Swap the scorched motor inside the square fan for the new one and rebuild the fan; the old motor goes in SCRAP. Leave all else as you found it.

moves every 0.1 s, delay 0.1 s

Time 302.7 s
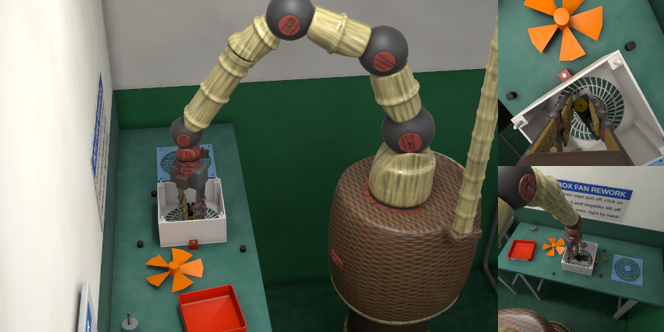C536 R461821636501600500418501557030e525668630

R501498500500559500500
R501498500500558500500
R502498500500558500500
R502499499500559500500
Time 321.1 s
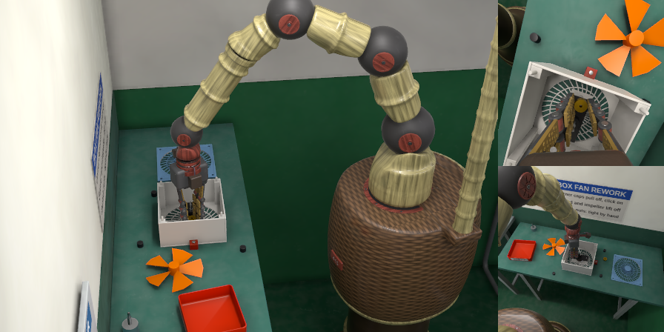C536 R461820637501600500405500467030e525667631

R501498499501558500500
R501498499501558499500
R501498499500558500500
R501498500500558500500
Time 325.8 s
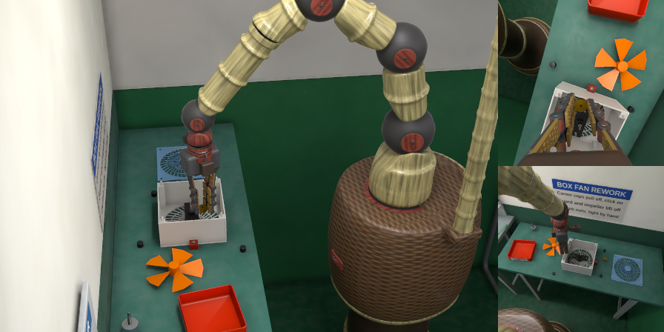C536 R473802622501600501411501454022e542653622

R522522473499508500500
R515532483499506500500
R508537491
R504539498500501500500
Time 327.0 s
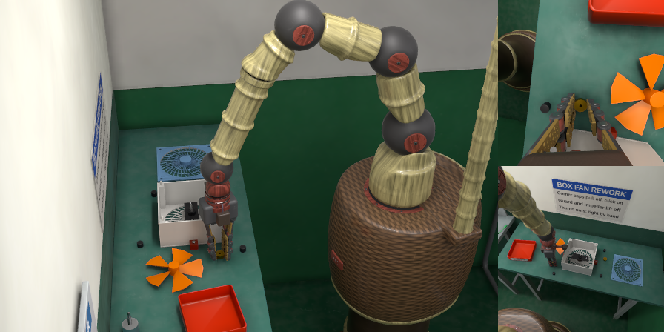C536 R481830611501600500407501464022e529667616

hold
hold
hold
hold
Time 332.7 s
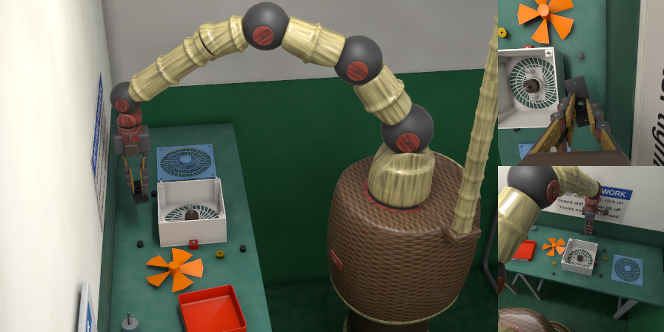C536 R423803648502600500401502488020e511678636

R501530499
R501536499
R502539499
R501536500
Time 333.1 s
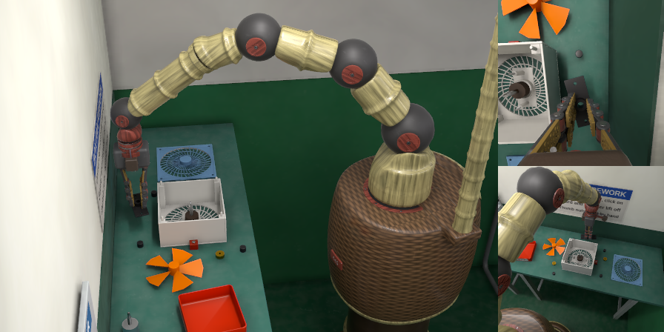C536 R423818648502600500401502488020e507686636

R501529500
R502522500
R502512500
R502505500500500500511
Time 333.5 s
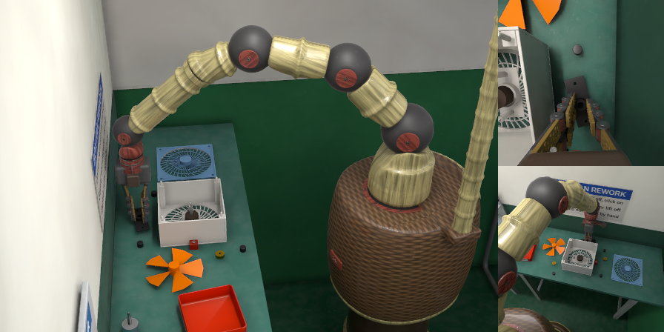C536 R423829648502600500401502488020e504692637

Re493501499
hold
hold
hold
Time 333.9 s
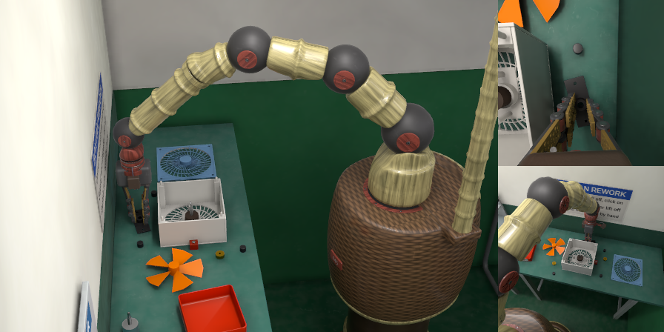C536 R423829648502600500401502488023e503692637

R501498499
hold
hold
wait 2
R502496500
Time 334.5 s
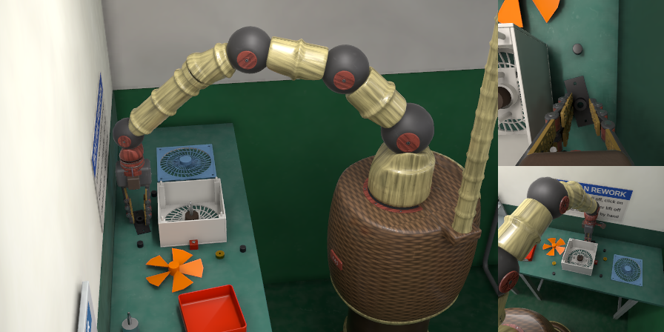C536 R423829648502600500401502488031e503692637

R502493500
R501485500
R501476499
R501465499
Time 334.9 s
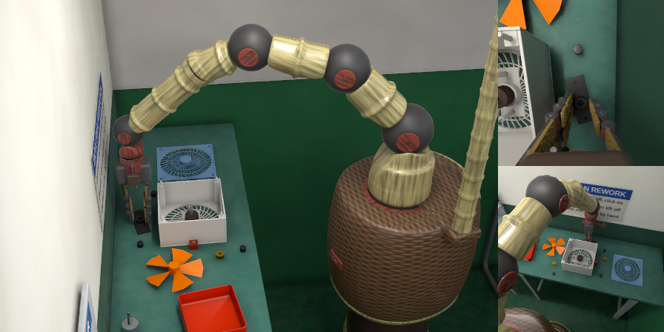C536 R423824648502600500401501488031e505689637

R502458499500500500520
R501456500
R502460500
R504469499
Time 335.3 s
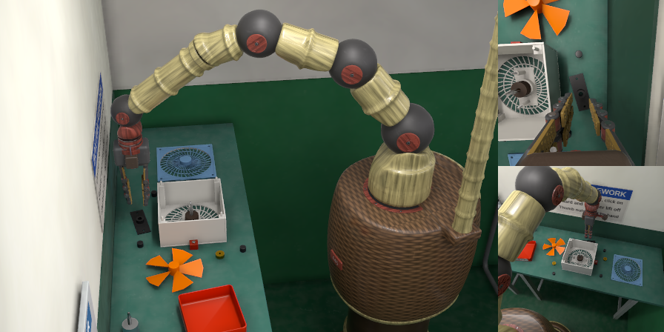C536 R423808648501600500401501488031e510679636

R509479499
R519488499
R530494499
R543497498
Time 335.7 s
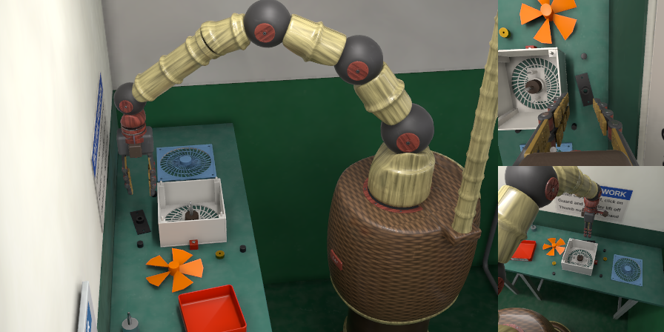C536 R430803648501600500401501488051e515672635

R551498498
R555503498500500500500
R553508498
R544514498
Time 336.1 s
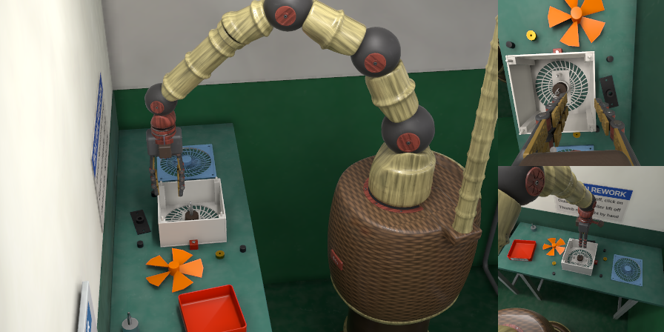C536 R451804647500600500401500488051e527662635

R532516499
R519514499
R510508500
R505502500
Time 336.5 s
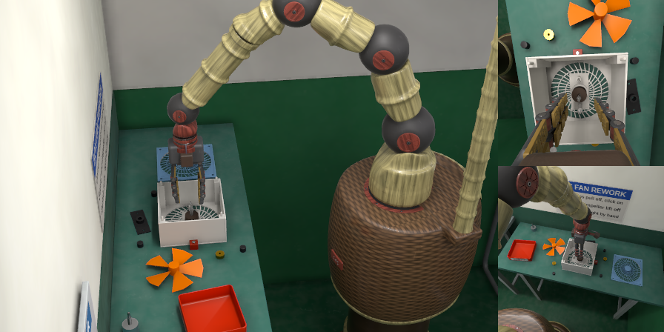C536 R460810646501600500401501488051e529662635

Re495498499
hold
hold
R501500499
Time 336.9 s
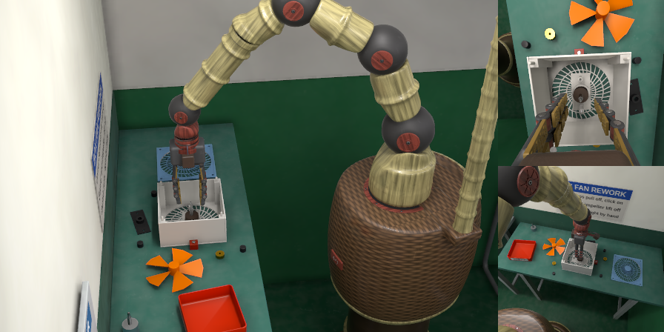C536 R460810647501600500401501488051e528662635

R501502499
R501508499
R501515500501500501500
R502521500
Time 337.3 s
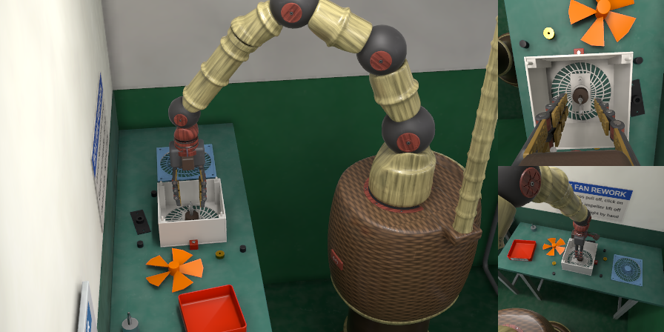C536 R460814647501600500401501488051e526664636

R501522500
R501520500
R502517500500500500479
R502511499
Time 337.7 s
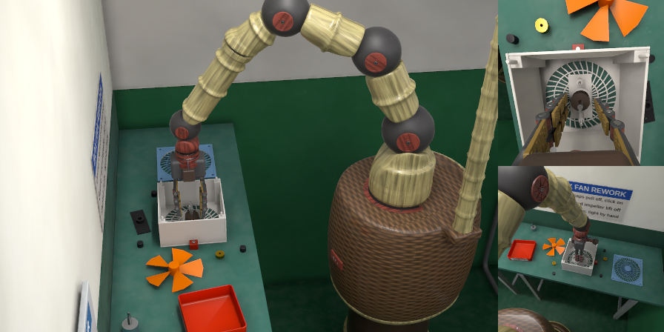C536 R460823647501600500401501488051e522669636

R502506499
hold
hold
hold
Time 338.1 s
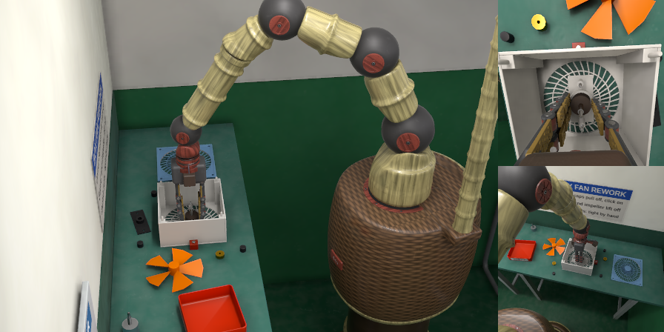C536 R460825646501600500401501488037e521670636

hold
R501496500
R501492500500500500492
R501483500
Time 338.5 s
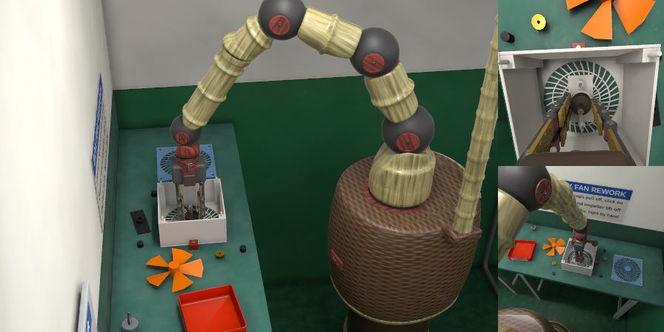C536 R460824647501600500401501488037e522670636

R501474499
R501464499
R501458498
R501459493
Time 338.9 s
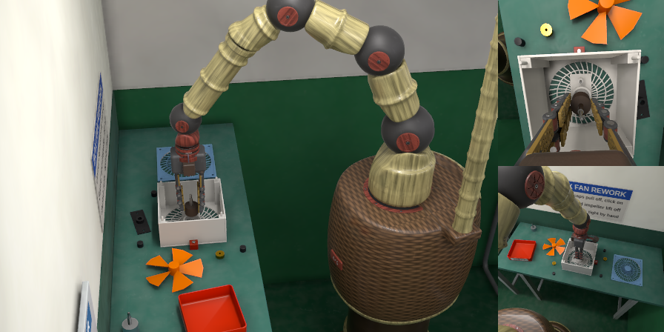C536 R460812646501600500401501488037e528662635

R503465486
R506476474
R508485463
R511493451
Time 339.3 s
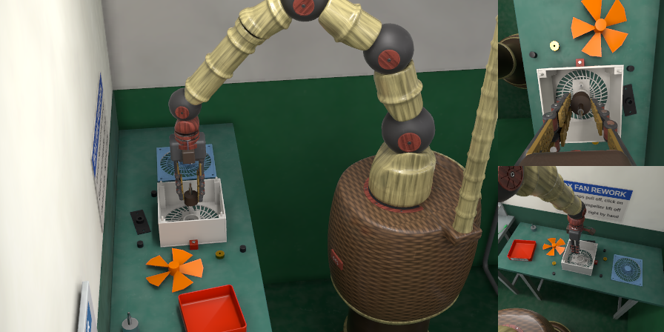C536 R462802637501600501401501488037e534656630

R512496443
R513498438499500500500
R514499437
R514498438
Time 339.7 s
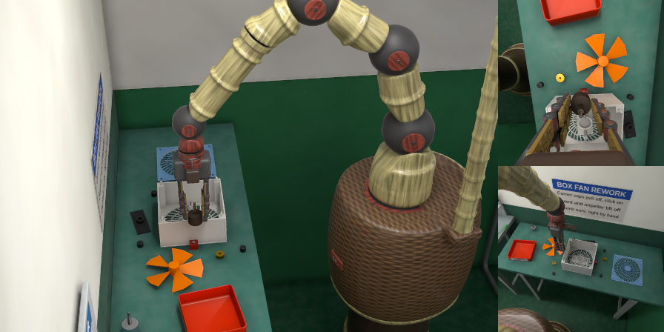C536 R466801613501600501401501488037e537654618

R513498438
R513498438
R513499437
R513501437
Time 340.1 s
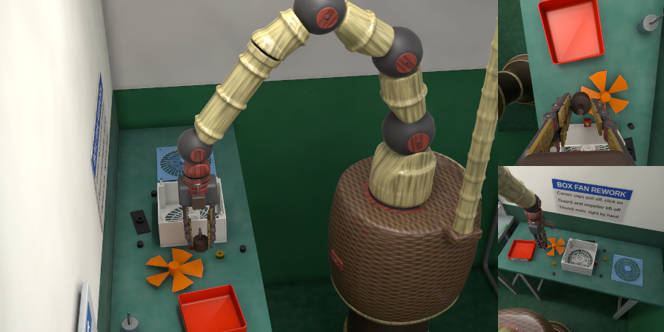C536 R471801587501600501401501488037e539654606

R513504438
R512511441
R511517447
R509522458
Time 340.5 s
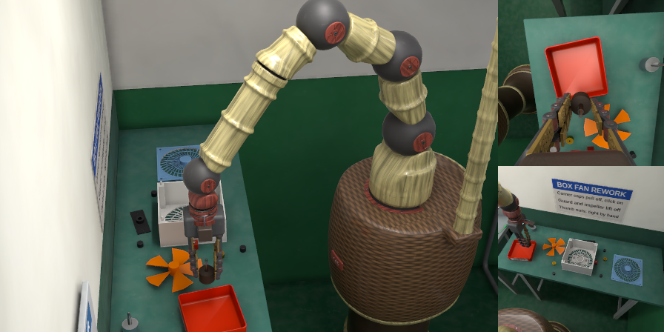C536 R476806563501600501401501488037e539658594

R507521469
R505516482
R502507492
R501501499
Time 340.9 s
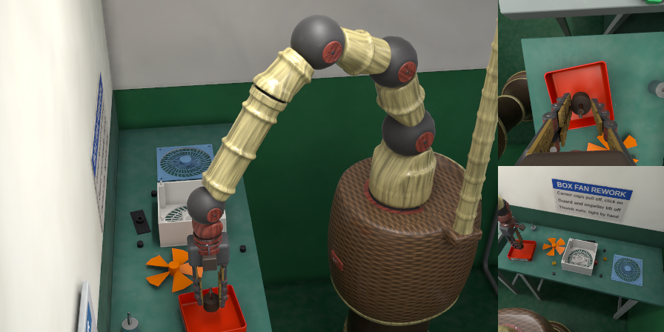C536 R478813553501600501401501488037e537663587

R500498501
hold
hold
hold
hold
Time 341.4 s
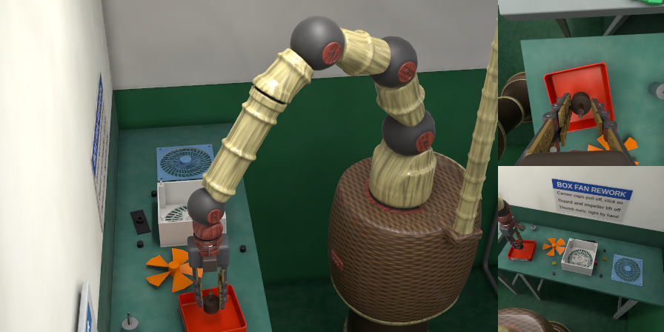C536 R478813553501600500401501488037e536663587

R500498503
hold
R500498502
hold
hold
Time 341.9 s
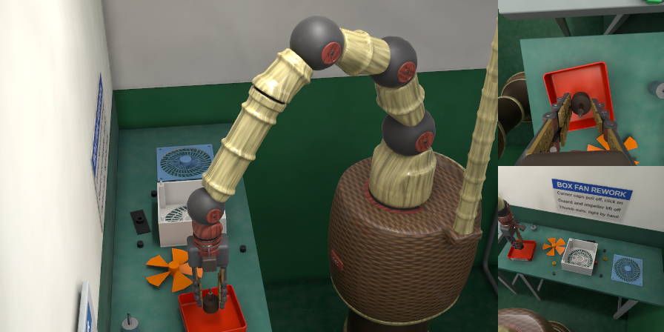C536 R478814554501600500401501488037e536663587

R501499501
R501501501
R501506502
R501511502
R501516502
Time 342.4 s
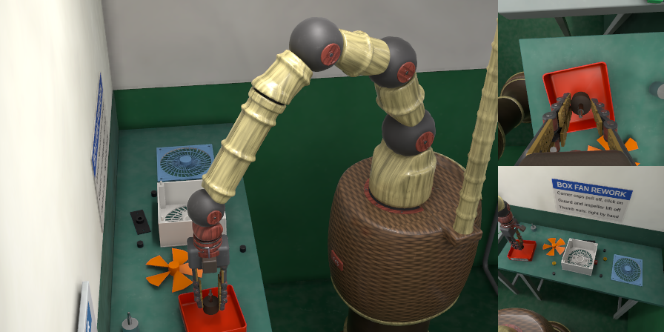C536 R478816554501600500401501488037e535665587

R501517501
R501516501
R501513501
R500508501
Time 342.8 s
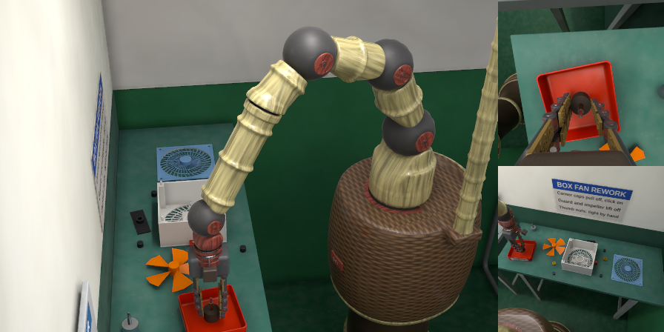C536 R478823554501600500401501488037e532669585

R500503501
hold
hold
hold
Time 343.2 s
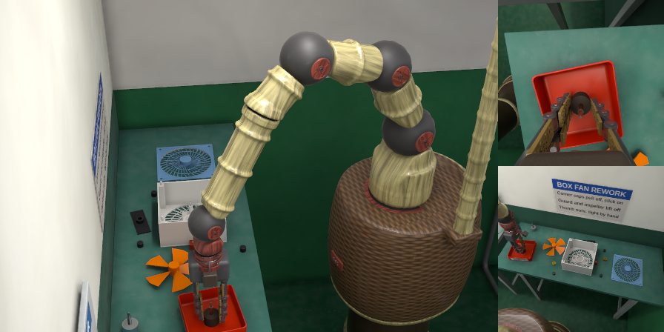C536 R478825554501600500401501488037e531670585

hold
R501499502
R501500502500500500512
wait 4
R501499501
